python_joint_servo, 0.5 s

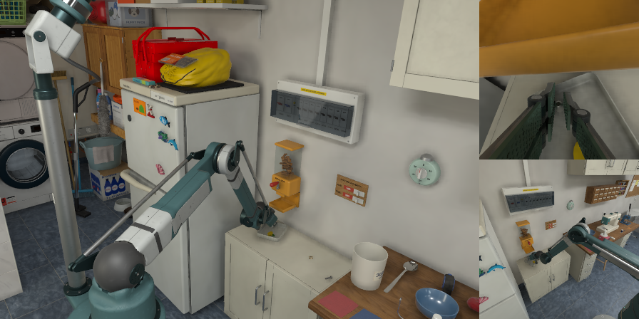R joints -21 77 143 0 43 22, 1173 440 662, 68 26 -68, 10 -96 -27, 15. Torso joints 226. Camera -298 -848 1845, 63 69 -37, 75 -67 3
arm.servo_j([-0.366, 1.342, 2.502, 0.005, 0.755, 0.376])
arm.gripper.move(0.015)
torso.move(0.226)

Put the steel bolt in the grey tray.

arm.servo_j([-0.367, 1.345, 2.501, 0.004, 0.755, 0.377])
arm.gripper.move(0.030)
